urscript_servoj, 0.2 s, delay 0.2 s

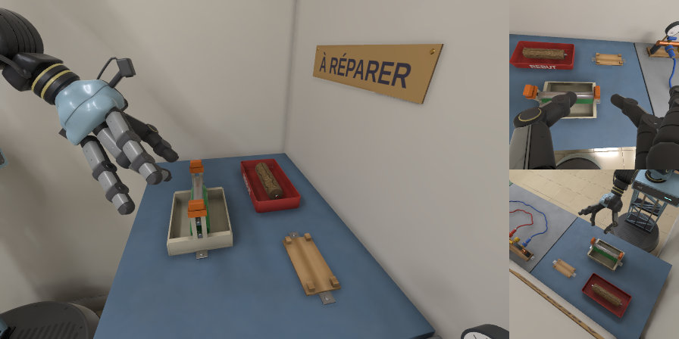R joints 16 8 7 139 -8 -11 90, 651 -77 214, 70 -6 -71, -3 -100 5, 60, tips 0 -43 176, 30 124 157, 0 40 178, -30 125 157. Torso joints 482. Camera 736 -490 405, 18 87 -46, 98 -20 2
servoj([0.2730, 0.1360, 0.1294, 2.4208, -0.1406, -0.1985, 1.5787])
rq_move(154)
set_thumb([0.000, -0.043, 0.176])
set_index([0.030, 0.124, 0.157])
set_middle([0.000, 0.040, 0.178])
set_ring([-0.030, 0.125, 0.157])
set_torso([0.482])

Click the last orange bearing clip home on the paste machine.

halt
